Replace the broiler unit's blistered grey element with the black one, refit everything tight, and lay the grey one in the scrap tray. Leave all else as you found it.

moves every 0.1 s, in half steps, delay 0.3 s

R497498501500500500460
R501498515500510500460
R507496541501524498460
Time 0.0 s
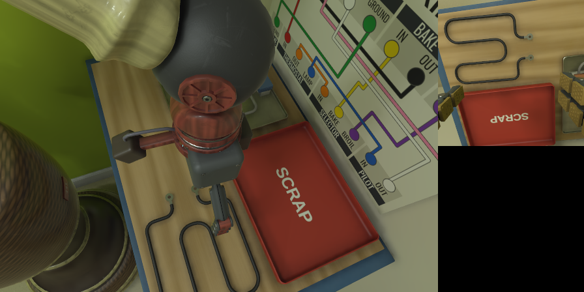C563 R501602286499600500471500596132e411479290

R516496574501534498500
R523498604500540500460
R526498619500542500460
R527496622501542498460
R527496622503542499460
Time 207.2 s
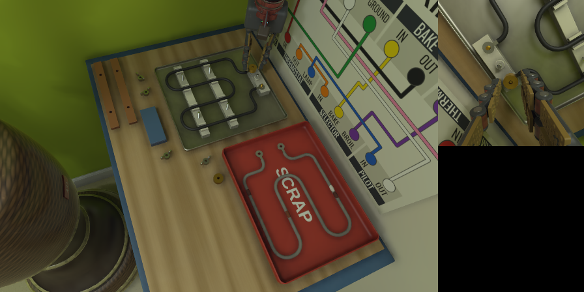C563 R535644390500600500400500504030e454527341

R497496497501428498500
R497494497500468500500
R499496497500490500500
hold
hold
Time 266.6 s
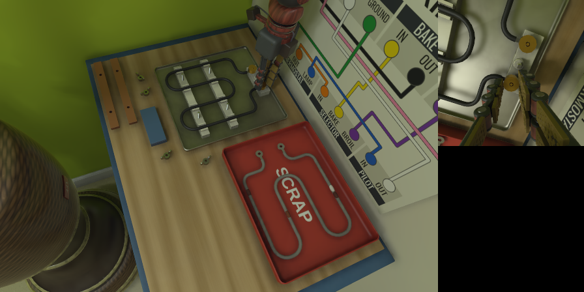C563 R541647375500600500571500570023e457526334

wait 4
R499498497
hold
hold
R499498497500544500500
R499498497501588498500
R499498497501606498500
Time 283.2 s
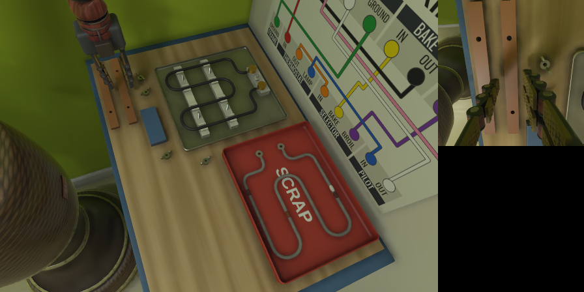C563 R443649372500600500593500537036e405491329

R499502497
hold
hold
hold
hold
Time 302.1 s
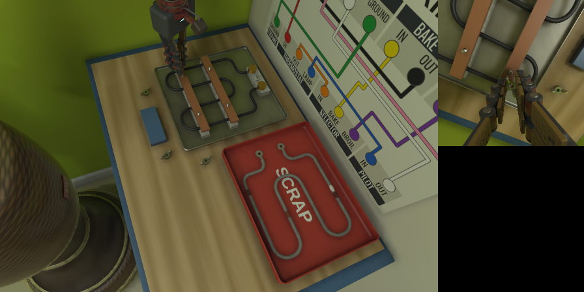C563 R482640381500600500435500424013e423498333

R508498490
R516502484
R513510488
R503516492
R497512497
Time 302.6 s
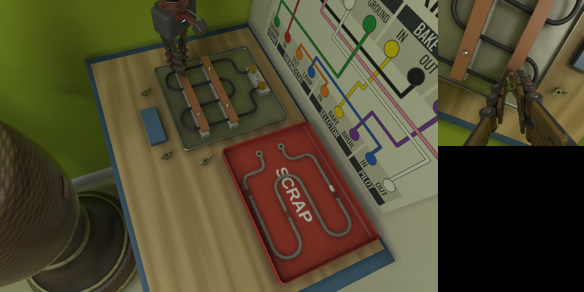C563 R484640381500600500435500424013e424498333

R496506499
R499504497
R499506497
hold
hold
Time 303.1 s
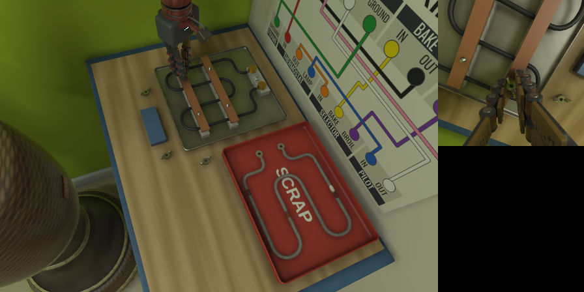C563 R485644380500600500435500424013e426500333

R499498497501548498500
R499500497501596498500
R499500497502616501500
R499498497502618501500
R499498497502618501500
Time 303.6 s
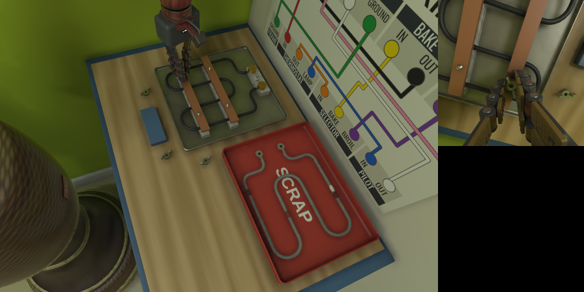C563 R485645380500600500419500441013e426500333

R499498497502608501500
R498498499502568501500
R498498499500524500510
R498498499500504500508
hold
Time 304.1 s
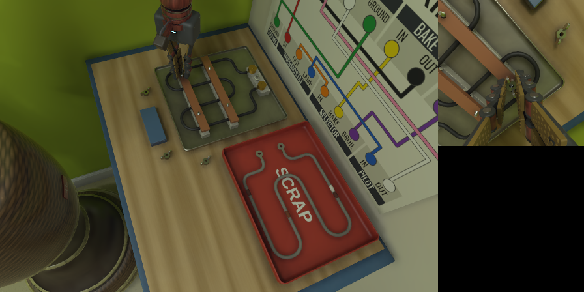C563 R485645379500600500408500539013e426501333

hold
hold
R499498497
R499492496
R498470495
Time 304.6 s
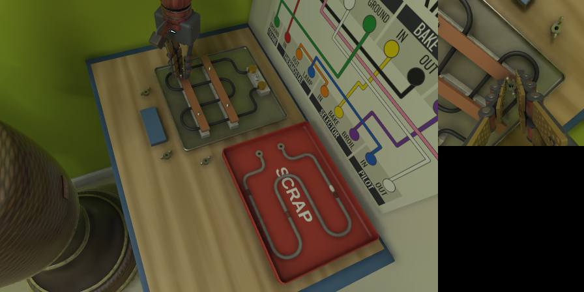C563 R485645380500600499410500543018e426501334

R492452497502500501479
R469462498
R448488497
R461500497
R486504497
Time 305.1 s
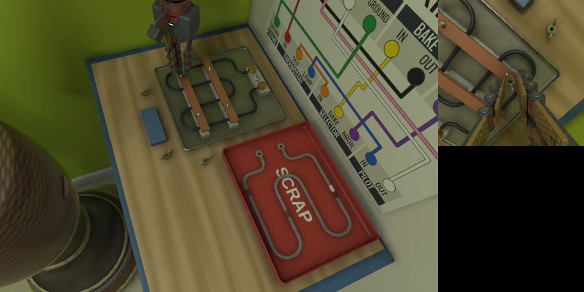C563 R484639379500600500410500543015e424498332

R499516497
R502528501
R510520520
R521504542
R537494541
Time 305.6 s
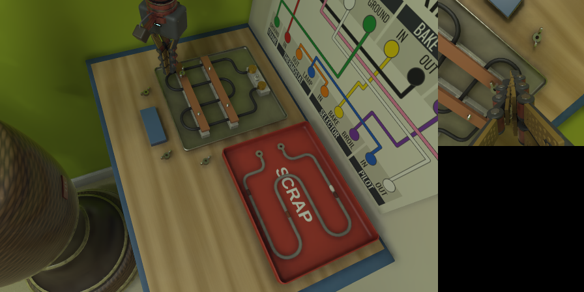C563 R477642379500600500410500543000e421496332

R548496526
R556496503
R552496480
R532496458501500498500
R507496445
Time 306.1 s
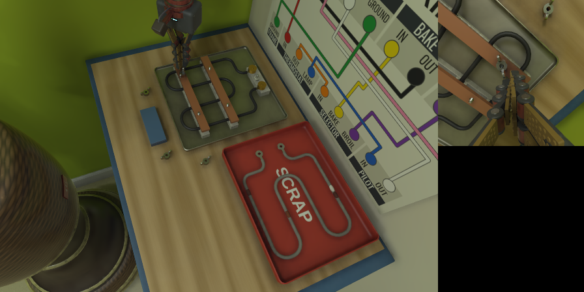C563 R487644388499600500410500543000e427502337

R483496439
R472496441
R463498449
R458498464
R452498492
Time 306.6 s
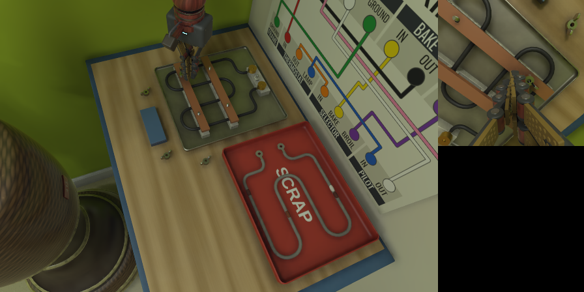C563 R490644376500600500410500543000e429501332

R450498521
R460498541
R479496554
R505496559
R522496552
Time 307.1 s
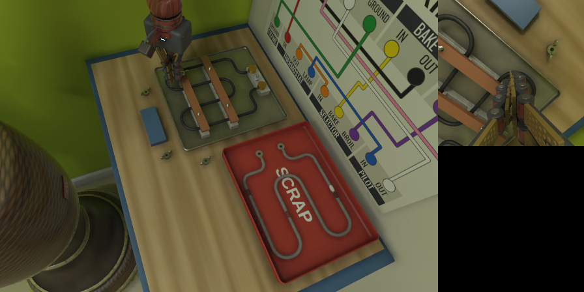C563 R478644375500600500410500543000e422497330

R539496539
R551496524
R557496501
R552496480
R529498459
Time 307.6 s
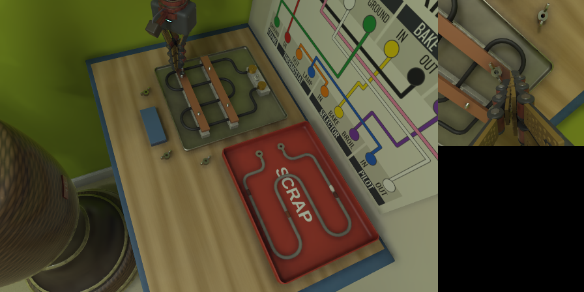C563 R484644387500600499410500543000e425501337

R505496444
R482496436
R471496439
R462498451
R457498466
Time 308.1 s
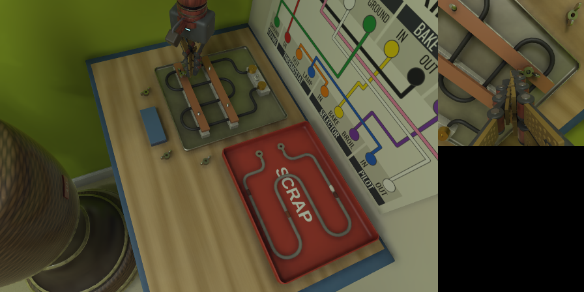C563 R492644379500600500410500543000e430503334

R450500493
R450500516
R466498518
hold
hold
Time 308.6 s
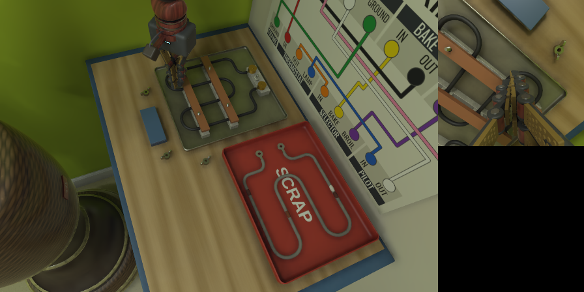C563 R481644371500600500410500543000e424497328

hold
hold
R494496523
R489496549
R502496560
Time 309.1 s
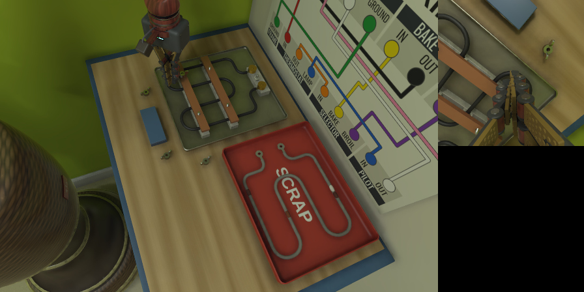C563 R479644373500600500410500543000e422497330

R519496553
R541496540
R551498522
R558496499
R550496478
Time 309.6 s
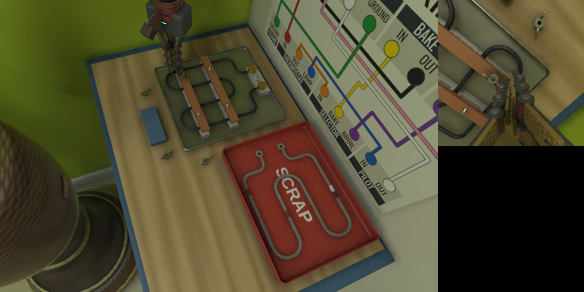C563 R481644386500600499410500543000e423500336

R528496457
R503496444
R482496438
R470496441
R462498451
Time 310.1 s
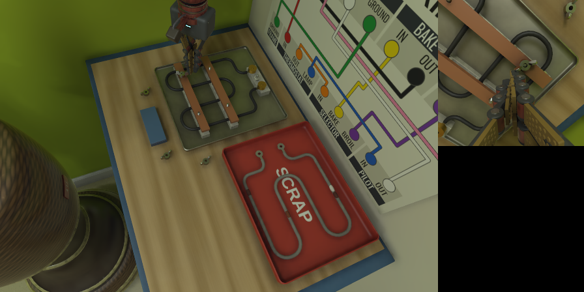C563 R493644382500600500410500543000e430504336

R457498466
R451500493
R452498523
R461498544
R481496555
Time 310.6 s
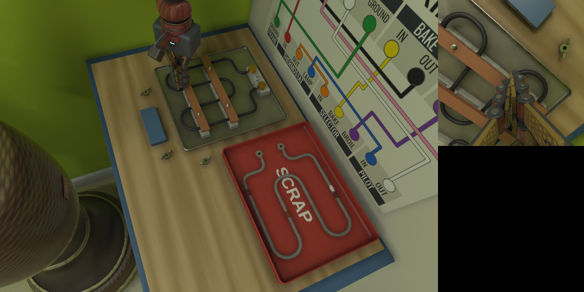C563 R484644370500600500410500543000e425498328

R505496557
R524498551
R541496540
R551496522
R556496498
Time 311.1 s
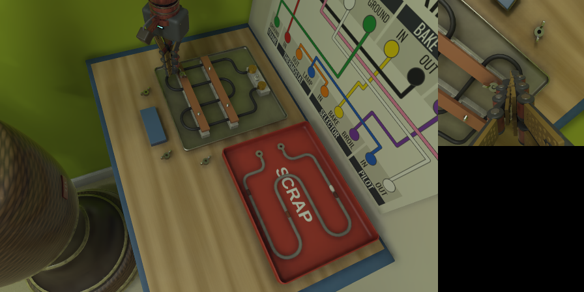C563 R479644383500600499410500543000e423499334

R548496477
R528496457
R503496444
R482496438
R470496441
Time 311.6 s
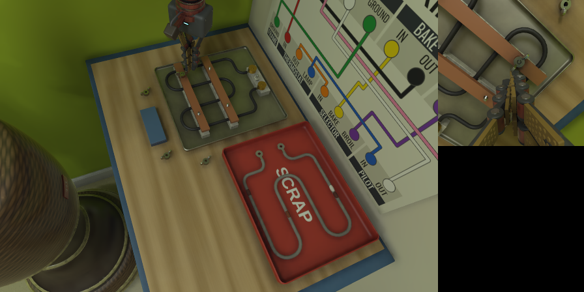C563 R492644385500600500410500543000e430504337

R462498452
R459496466
R471486481
R489474494
R499472508
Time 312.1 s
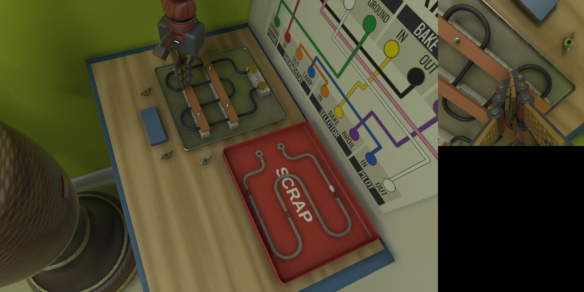C563 R486644371500600501410500543000e427499329

R500476519500500500533
R501486539
R504492550
R502496537
hold
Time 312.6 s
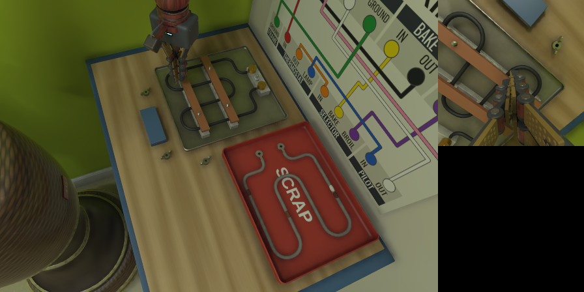C563 R484639373500600500410500543000e423496328

R499496497
hold
hold
hold
hold
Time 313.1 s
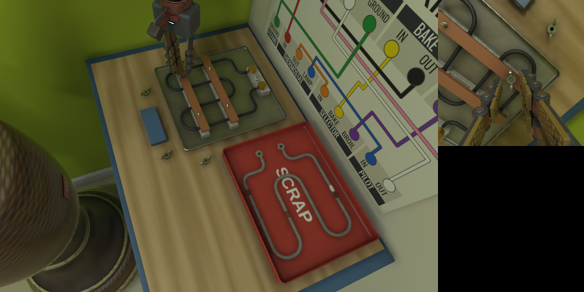C563 R485639379500600500410500543031e424498332

hold
R499506497
R499516497
R499522497
R499520497500500500474
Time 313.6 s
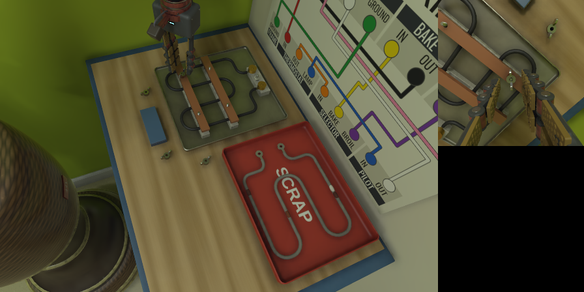C563 R485640380500600500410500543033e424498332

R497514497
R497506497
hold
hold
hold
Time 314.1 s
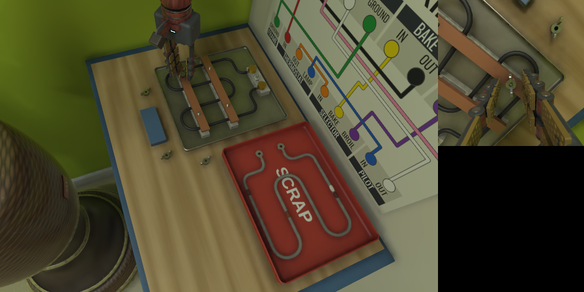C563 R485645380500600500410500543033e426500333

hold
R498496499
hold
hold
R498496499500540500500
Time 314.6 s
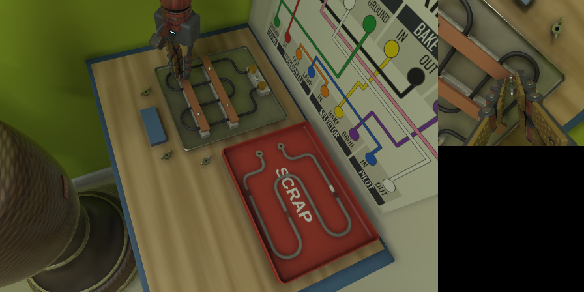C563 R485645379500600500410500543014e426501333

R498496499502582501500
R498496499502598501500
R498496499502600501500
R498496499502600501500
R498496499502600501500
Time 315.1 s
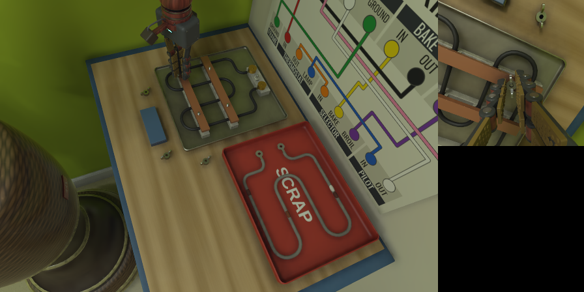C563 R485645379500600500432500574013e426501333

R498496499502600501500
R500496500503600499500
R500496500503600499500
R500496500503598499500
R500496500502586501500
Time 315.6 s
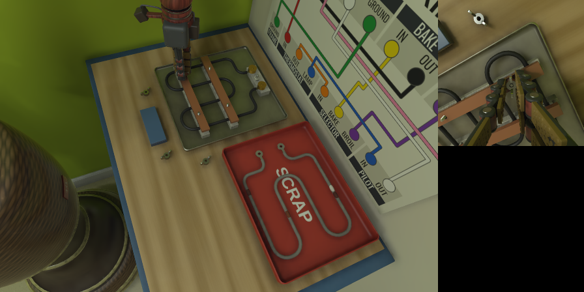C563 R484645379500600499518501598013e426501334

R500496500502572501500
R500496500500564500500
R500496500501560498500
R501496498503546499500
R501496498503532499500
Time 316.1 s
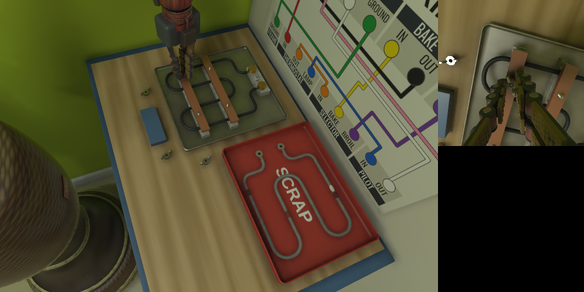C563 R484645379499600499581501558013e426501334

R499496497503524499500
R499496497500492500500
hold
hold
hold
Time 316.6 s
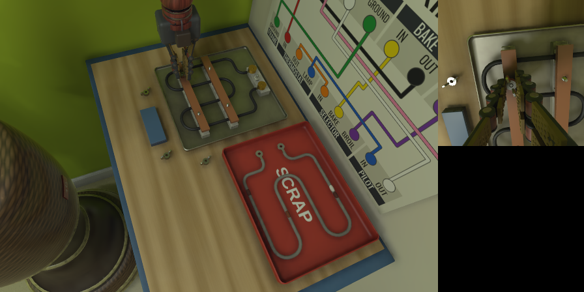C563 R484645379499600500595501532013e426501334

hold
R499496497500500500519
hold
hold
hold
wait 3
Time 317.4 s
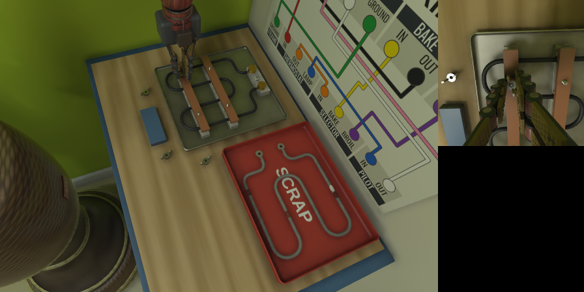C563 R484645379499600499593501538014e427501334

hold
R499486497501500498500
R499466497
R497452484503486499500
R493456455503458499500
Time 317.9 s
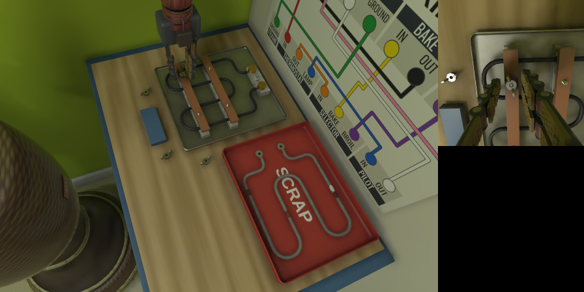C563 R484645379499600499593501538032e426501334

R489472422501434498500
R489486394500420500500
R486496376497412501500
R486498372498410499500
R483498373498408499500
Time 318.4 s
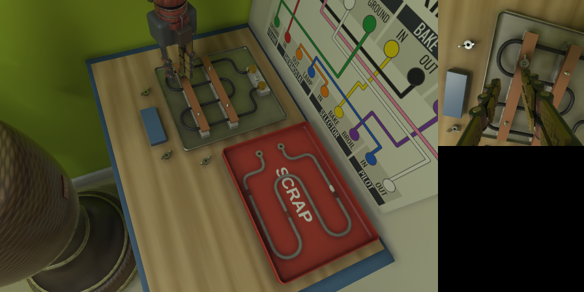C563 R483636368501600501574499568032e421494326

R483502373497408501500
R487514381496410501500
R490532397496416499500
R491544425498428499500
R494542462498450499500
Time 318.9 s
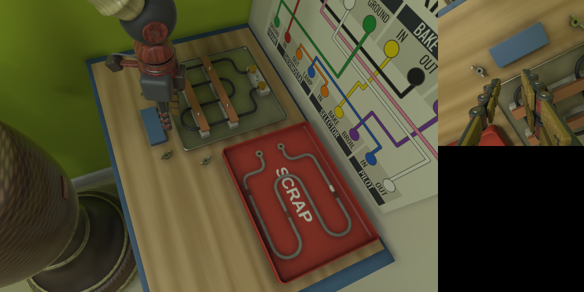C563 R479637334500600502498498600032e416488309

R496532488498472499500
R498516499498488499500
R498502499498496499500
hold
hold
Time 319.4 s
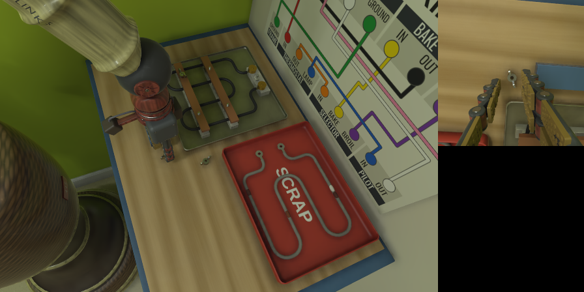C563 R478647321499600501452499588032e420491304

hold
hold
hold
R498510499500504500500
R496524501500508500500
R496530499
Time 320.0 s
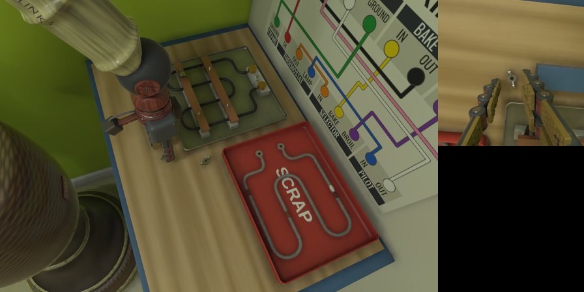C563 R478647321500600500451500587032e421491305

R499528497500502500477
R501518498
R498508499
hold
hold
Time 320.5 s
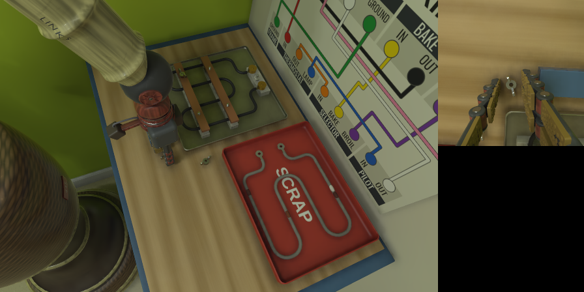C563 R478654321499600500454500589032e425495306

R499500497
hold
hold
hold
R499476497500500500495
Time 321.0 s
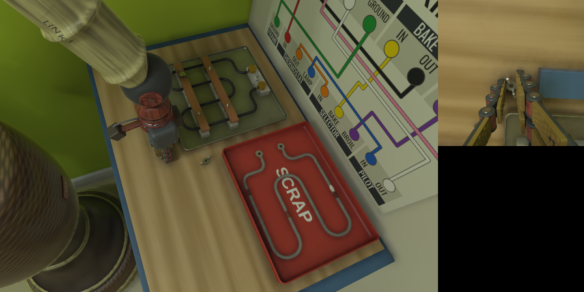C563 R477655322499600500454500589014e426495306

R500452500500494500500
R504440508501470498500
R509442516500442500500
R518454532499422502500
R530466547499412502500
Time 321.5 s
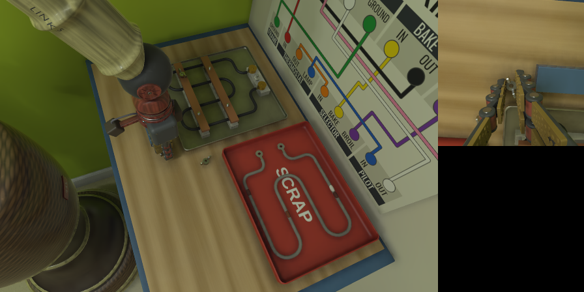C563 R478649322500600500450500587013e423493306

R534478554500408500500
R535484557501406498500
R531490556501406498500
R531492556502406501500
R533494556502412501500
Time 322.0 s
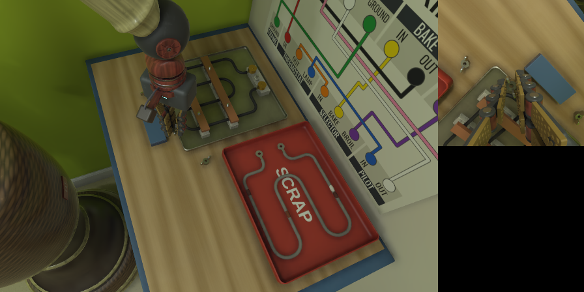C563 R485639333499600499404499528013e420490309

R533498552501420498500
R525504538501442498500
R514506522503466499500
R504502508503484499500
R498498499500494500500
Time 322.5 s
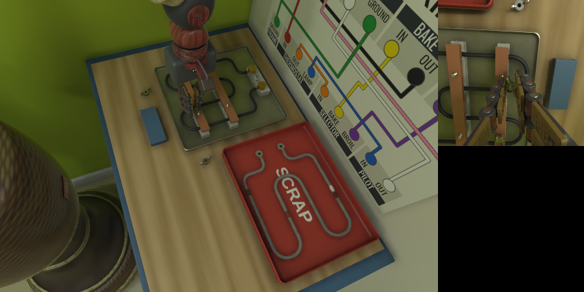C563 R494639349500600499413499450013e426494317

hold
hold
R501498498
hold
R503498492
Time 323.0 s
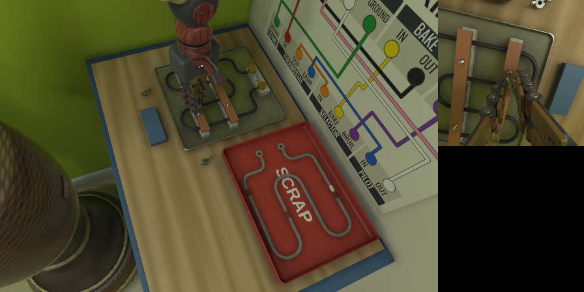C563 R495640351500600499420499441013e428496318

R510500484
R510506482
R506514489
R501514496501500498500
R498510499
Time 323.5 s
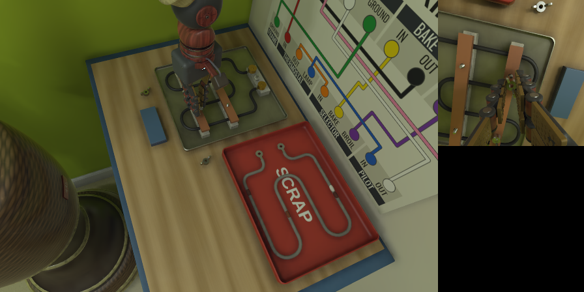C563 R497641349499600499420499441013e429496318

R498506499
R497506497
R499504497
hold
hold
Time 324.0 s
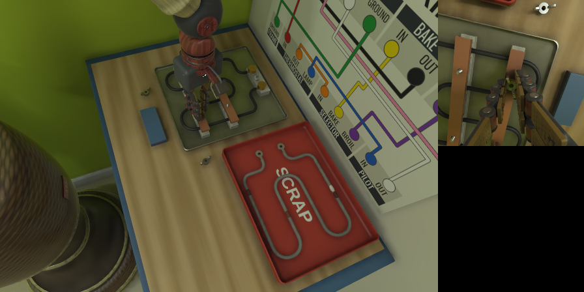C563 R497645349500600499420500441013e431498318

R499500497502548501500
R499500497502596501500
R499500497500616500500
R499500497500618500500
R499500497502618501500
R499500497502610501500
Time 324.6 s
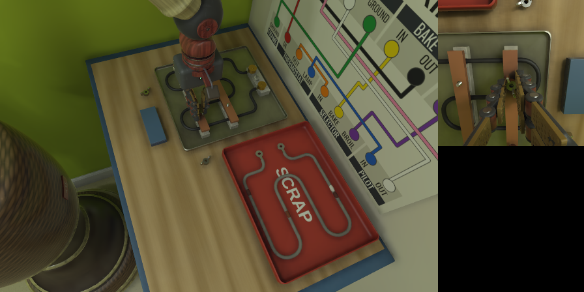C563 R497645349500600500404500471013e431499318

R499500497502570501500
R498500499502526501510
R498500499500506500508
hold
hold
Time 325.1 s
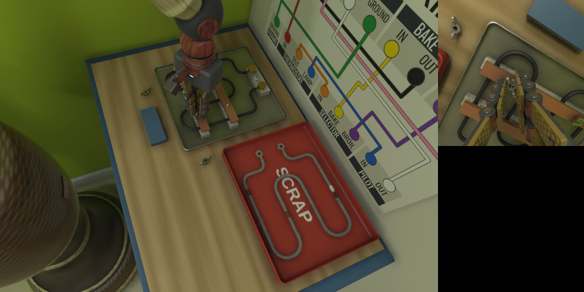C563 R497645348500600500420500560013e432499318

hold
hold
R498490495
R498470495
R494452498503500499479
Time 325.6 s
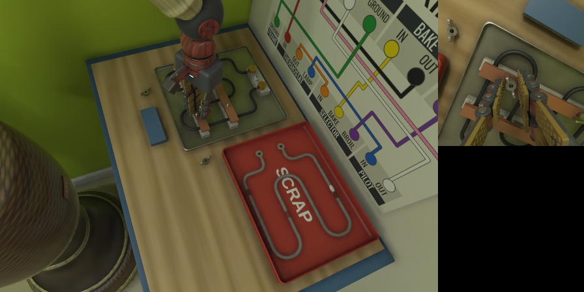C563 R497645349499600499422500562021e432499319

R471464505
R449488507500500500500
R459502507
R487504502
R501516498
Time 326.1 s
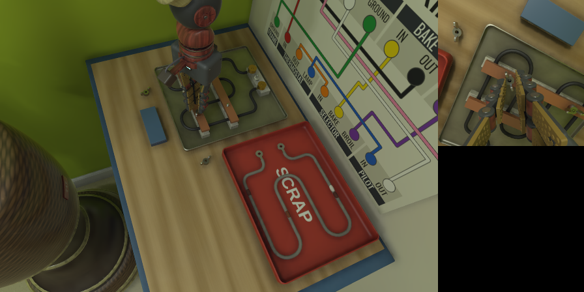C563 R495639349500600501422500562011e427495317

R503526499
R515520518
R530504534
R544496531
R553496512
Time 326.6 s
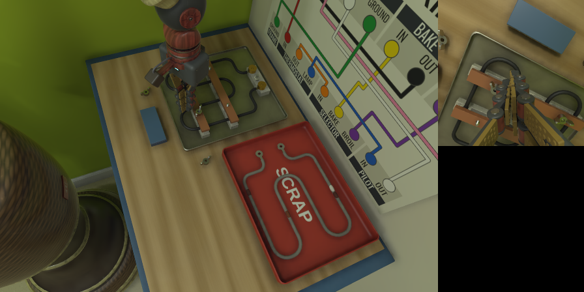C563 R490643350500600500422500562000e427495318

R555496490
R547496468
R521496452
R494496445
R471496445
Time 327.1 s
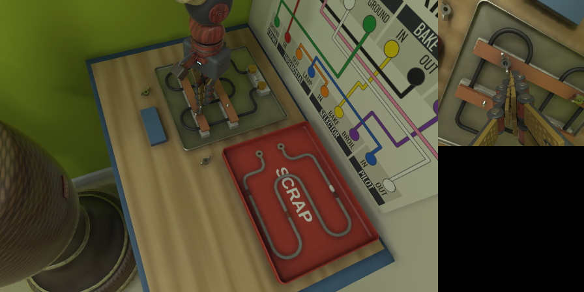C563 R502644355499600500422500562000e434501322

R459498447
R453498460
R452498474
R451498502
R456500529
